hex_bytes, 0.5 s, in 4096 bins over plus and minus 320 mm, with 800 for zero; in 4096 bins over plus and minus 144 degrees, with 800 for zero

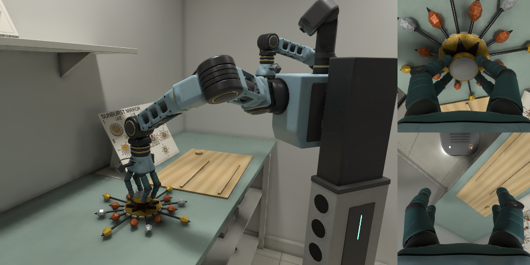R 283 129 1196, 0 100 0, -93 0 -36, 112, tips 19 -66 131, 19 66 131, -19 66 131, -19 -66 131. L -174 401 811, 0 100 0, -78 0 62, 38, tips 19 27 130, 19 -27 131, -19 -28 130, -19 29 130. Base. Camera 464, 0 24 97, 100 -1 0

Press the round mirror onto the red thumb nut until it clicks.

800800800800800800000800800800800800800800800800800800800803800813800800800CAD800800800800800800800800800800800800800800800
